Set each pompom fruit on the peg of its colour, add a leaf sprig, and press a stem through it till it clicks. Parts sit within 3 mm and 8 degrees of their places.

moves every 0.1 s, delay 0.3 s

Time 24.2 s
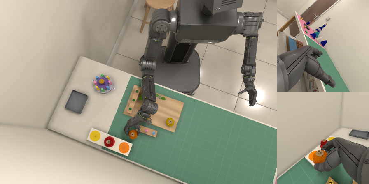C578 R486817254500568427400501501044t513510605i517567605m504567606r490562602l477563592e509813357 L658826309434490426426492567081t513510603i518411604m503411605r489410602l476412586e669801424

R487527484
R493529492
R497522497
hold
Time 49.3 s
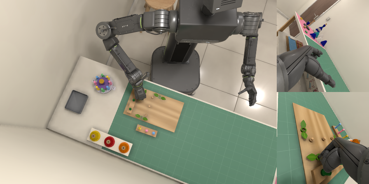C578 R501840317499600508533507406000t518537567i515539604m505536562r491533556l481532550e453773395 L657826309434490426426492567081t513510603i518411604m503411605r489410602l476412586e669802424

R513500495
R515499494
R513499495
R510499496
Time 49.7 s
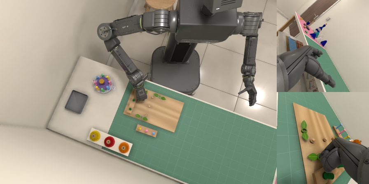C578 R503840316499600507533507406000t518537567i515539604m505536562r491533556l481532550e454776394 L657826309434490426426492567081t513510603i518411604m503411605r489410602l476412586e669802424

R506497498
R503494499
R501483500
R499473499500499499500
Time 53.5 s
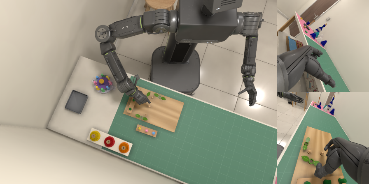C578 R505826311517597517569500428026t513512591i513565592m505536562r492533556l482532550e452771387 L657826309434490426426492567081t513510603i518411604m503411605r489410602l476412586e669802424

Rm500500501l500500501
Rt500502499
Rt500505498i501493498m500500499r500500499l501500499
Rt502514495i503485494m500500497r500500497l501500498
R499504501t501500500i500501500m500500501r500499500l501500500
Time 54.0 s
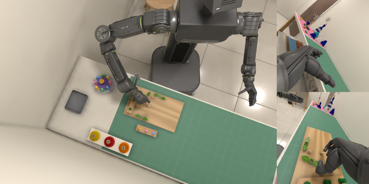C578 R505826311517597517569500428019t513517591i514561591m505537562r492534555l482533550e452771387 L657826309434490426426492567081t513510603i518411604m503411605r489410602l476412586e669802424

R498510500500502500500i499506502m500500501l500500501
R497517499500504500500r500500502
R496521499500505500500
R496522499500505500500
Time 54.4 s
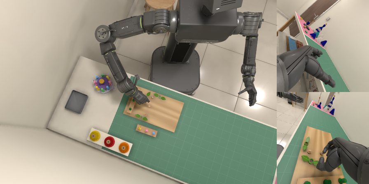C578 R504826311517597517569500428008t514524589i515554589m505536561r492534554l482533549e452771387 L657826309434490426426492567081t513510603i518411604m503411605r489410602l476412586e669802424

R496522499500505500500
R497518499500504500500
hold
hold
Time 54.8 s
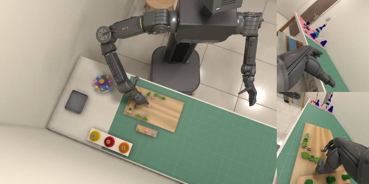C578 R503833311518597516565500424017t514519590i514561591m505537562r492534556l482533550e453774387 L657826309434490426426492567081t513510603i518411604m503411605r489410602l476412586e669802424

hold
hold
hold
hold
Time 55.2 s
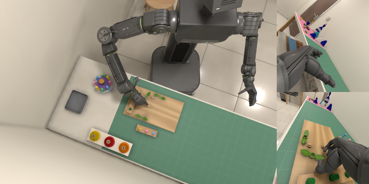C578 R502837310519597516563500422018t514518590i514561591m505537562r492534556l482533550e454777388 L657826309434490426426492567081t513510603i518411604m503411605r489410602l476412586e669802424

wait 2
R506504505
R511509509
R515514512
R514516511
R511516509
R506515505
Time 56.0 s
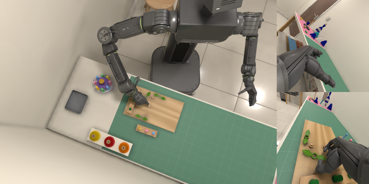C578 R504838311519597516563500422018t514518590i514561591m505537562r492534556l482533550e454777388 L657826309434490426426492567081t513510603i518411604m503411605r489410602l476412586e669802424

R503511503
hold
hold
hold
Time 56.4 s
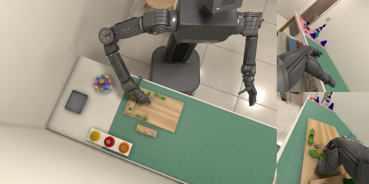C578 R508844314519597515563500422018t514518590i514561591m505537562r492534556l482533550e455780389 L657826309434490426426492567081t513510603i518411604m503411605r489410602l476412586e669802424

R500501501500501500500t500502500i500498500
Rt500505500i500495500
hold
Ri500496501
Ri500496501
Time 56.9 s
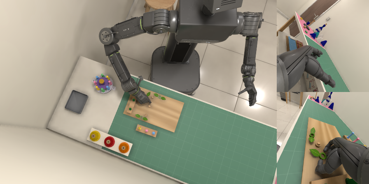C578 R508844314519597515563500422017t514519590i514560591m505537562r492534556l482533550e456781389 L658826309434490426426492567081t513510603i518411604m503411605r489410602l476412586e669802424

hold
Rt500502500
Rt500499500i500499500
R500498501t500502500i501497499m500500498r500500498l500500498
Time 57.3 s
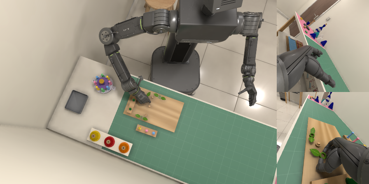C578 R508844314519597515562500422010t514523590i515555591m505537562r492534556l482533550e456780390 L658826309434490426426492567081t513510603i518411604m503411605r489410602l476412586e669802424

R500492501t500501499m500500497
R499478498t500503499i500496499r500500497
R498465495t500502499i500497499m500500497l501500498
R495458488500503500500r500500498
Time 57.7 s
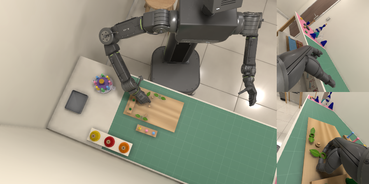C578 R508844314519597515562500422009t514524590i515553591m505537561r492534555l482533550e456780389 L658826309434490426426492567081t513510603i518411604m503411605r489410602l476412586e669802424

R492458483500507500500r500500498l500500498
R490466479500513500500r500501498l500501499
R490475478500519500500
R489483476500522500500
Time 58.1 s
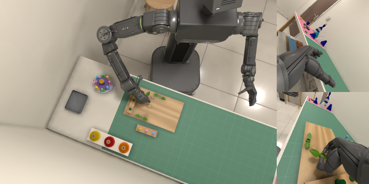C578 R507834312519597515561500421007t514525590i515552591m505537558r492534552l482533547e454776389 L657826309434490426426492567081t513510603i518411604m503411605r489410602l476412586e669802424

R489489474499524500500
R487493472499524500500
R486495470499525500500
R486497468500525500500
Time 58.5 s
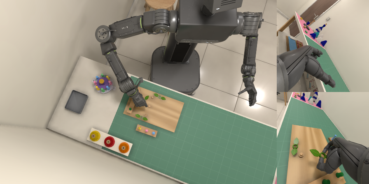C578 R503826305522597511544501410007t514525590i515552591m505537558r492535551l482534546e452772387 L657826309434490426426492567081t513510603i518411604m503411605r489410602l476412586e669802424

R485497467500525500500
R486497467500525500500
R485497467499525501500
R486498467499524501500
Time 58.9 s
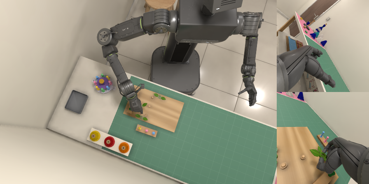C578 R499825295524597505519500402007t514525590i515552591m505537558r492535551l482534546e454776384 L657826309434490426426492567081t513510603i518411604m503411605r489410602l476412586e669802424

R486498467499524501500
R486498467500524500500r500500501
R486498467500525500500
R486498468500525500500
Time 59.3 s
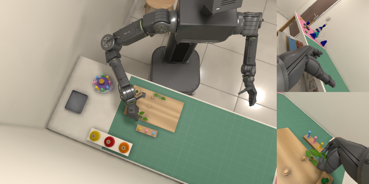C578 R494824284524597498492500400007t514525590i515552591m505537558r492535551l482534546e458783379 L657826309434490426426492567081t513510603i518411604m503411605r489410602l476412586e669802424

R486498468500525501500m500500501
R485498467500525501500l500499500
R486498467499524501500
R486498467499524501500
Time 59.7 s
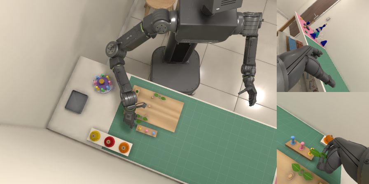C578 R490824274524597493468501405007t514525590i515552591m505537558r492535552l482534547e464789371 L657826309434490426426492567081t513510603i518411604m503411605r489410602l476412586e669802424

R486498467500524501500
R486497468500525501500
R486498467500525501500
R487498467500525501500
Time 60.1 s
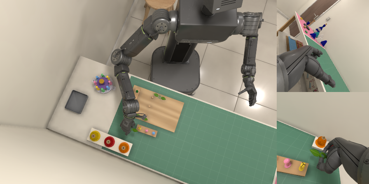C578 R484823261520597486441501419007t514525590i515552591m505537558r492535552l482533547e471793361 L658826309434490426426492567081t513510603i518411604m503411605r489410602l476412586e669802424

R487498467500524501500l500500501
R487498468500524501500
R487498468500524501500t500500501i500499500
R488500472500523501500
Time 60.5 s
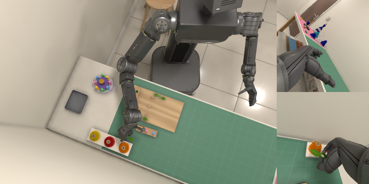C578 R479823250516597481421501438007t514525590i515552591m505537558r492535552l482533547e480793350 L658826309434490426426492567081t513510603i518411604m503411605r489410602l476412586e669802424

R491504476500521501500
R493512483500515501500l501500500
R495517488t501500499m500500501r500499501
R497516494
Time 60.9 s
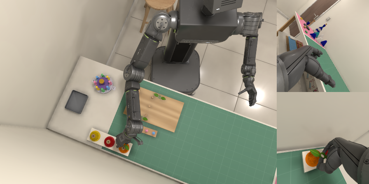C578 R475823240510597478408501461007t514524591i515552592m505537558r492535552l482533547e490787337 L658826309434490426426492567081t513510603i518411604m503411605r489410602l476412586e669802424

Rl500500501
Rm500500501r500500501
Rt499501500i500498499
Rt499502500m500500499r500501499l500500499
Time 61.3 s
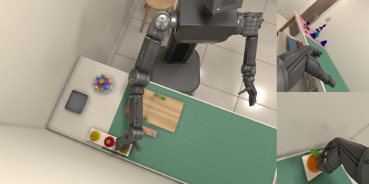C578 R473827236508597478405500470008t515524590i515552592m505537559r492534553l482533547e497782330 L658826309434490426426492567081t513510603i518411604m503411605r489410602l476412586e669801424

Ri501497499
Rt500502499m500500498
hold
Ri500498500
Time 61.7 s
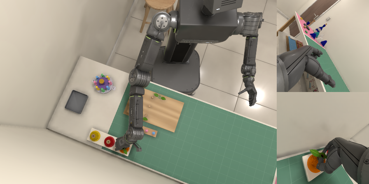C578 R473828236507597477405500470007t514524590i515552592m505536559r492534553l482533548e497782329 L658826309434490426426492567081t513510603i518411604m503411605r489410602l476412586e669801424

Rt501501500i500499500m500500501
Rt501500500r500500501
Rm500500502l500500501
Rr500499501
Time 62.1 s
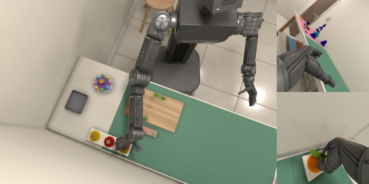C578 R473828236507597477405500470007t514525590i515552592m505536558r492535552l482533547e497782329 L658826309434490426426492567081t513510603i518411604m503411605r489410602l476412586e669801424

Rr500499501
Rm500500501
Rl501500501
Rm500500501r500500501
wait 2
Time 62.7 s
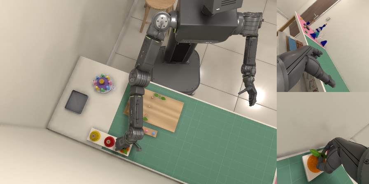C578 R473828236507597477405500470007t515524590i515552592m505536560r492534554l482533549e497782329 L658826309434490426426492567081t513510603i518411604m503411605r489410602l476412586e669801424

R500498501498504504500
R500498501497507508500t499500500
R501499501497507508500m500500501
R501500501
R500503501
R499505501
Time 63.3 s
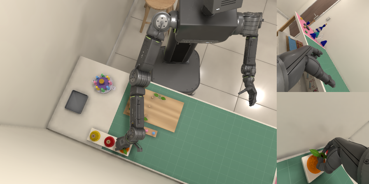C578 R473828236502597475403495474007t515524590i515552592m505536561r492534554l482533549e498782329 L658826309434490426426492567081t513510603i518411604m503411605r489410602l476412586e669801424

R499506501
R500505501
R500504501
hold
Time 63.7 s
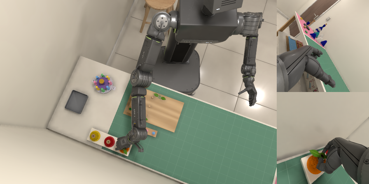C578 R473829236498597474403492477007t514524591i515552592m505536561r492534554l482533549e500783329 L658826309434490426426492567081t513510603i518411604m503411605r489410602l476412586e669801424

hold
hold
hold
Ri500499500
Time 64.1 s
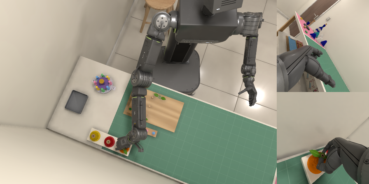C578 R473830236498597474403492477007t514524590i515552592m505536561r492534554l482533549e500783329 L658826309434490426426492567081t513510603i518411604m503411605r489410602l476412586e669801424

Rt500499500i500501500
Rt500498500i500502500
Rt500497500i500502500
Rt500497501i500503500
Rt499494501i499507500
Rt499493501i499507499r500500501l500500501
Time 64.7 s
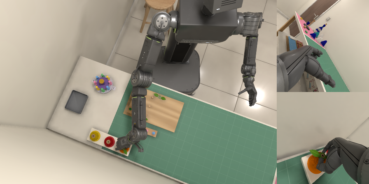C578 R473830236498597474403492477009t514523590i515553592m505536561r492534554l482533549e500783329 L658826309434490426426492567081t513510603i518411604m503411605r489410602l476412586e669801424

Rt499493500i499505499m500500501
Rt499497499
R500496502t500502500
R501483503
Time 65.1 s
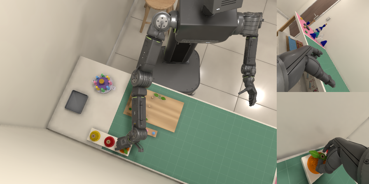C578 R473830236498597474403492477017t514518591i514559592m505536562r492534554l482533549e500783329 L658826309434490426426492567081t513510603i518411604m503411605r489410602l476412586e669801424

R503470506500499500500t501503500
R509471517500493499500
R516479530500486499500e462521535
R523491542501480499500e443512545
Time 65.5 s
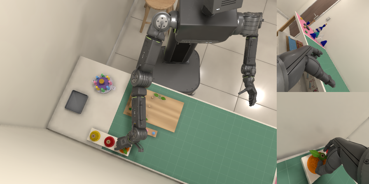C578 R473829236498597474403492477019t513517591i514561591m505536562r492534555l482533550e500783329 L658826309434490426426492567081t513510603i518411604m503411605r489410602l476412586e669801424

R528502551501476499500e439506550
R532510556502474498500e445503551
R533513558503474497500e453500550
R534512557503474497500e460497548
